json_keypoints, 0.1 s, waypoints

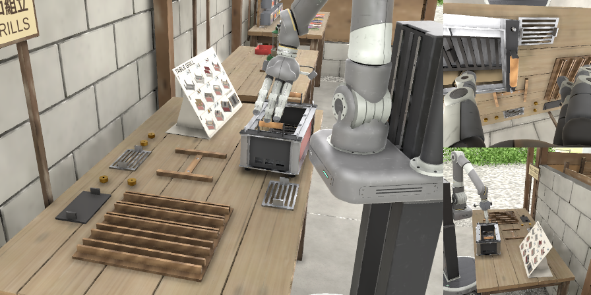R 217 -278 220, 20 14 -97, 40 89 21, 152, tips 0 -92 176, 30 116 165, 0 90 178, -30 123 159. Base. Camera 540 1072 724, -11 -90 -41, -99 11 1
{"arm": {"points": [193.1, -294.8, 336.5, 183.0, -354.4, 201.7, 251.4, -200.7, 238.6], "thumb": [0.0, -92.2, 176.3], "index": [30.3, 115.8, 164.6], "middle": [0.0, 90.4, 178.1], "ring": [-30.3, 122.8, 158.8]}, "base": [0.0, 0.0, 0.000]}

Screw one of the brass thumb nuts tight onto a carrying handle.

{"arm": {"points": [204.6, -294.4, 341.6, 195.4, -348.9, 208.0, 259.8, -205.1, 242.1], "thumb": [0.0, -81.2, 176.3], "index": [30.3, 125.1, 156.6], "middle": [0.0, 78.4, 178.1], "ring": [-30.3, 124.1, 157.7]}}
